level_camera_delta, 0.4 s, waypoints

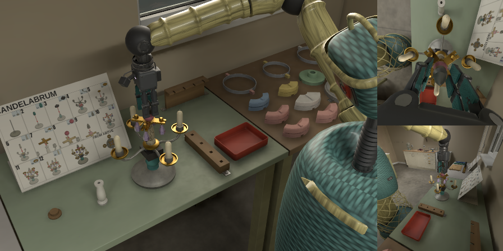R -141 772 1107, 1 100 0, -41 1 91, 40. Camera 1062, -1 61 79, 100 1 0

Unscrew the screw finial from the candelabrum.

R500499501501598500500
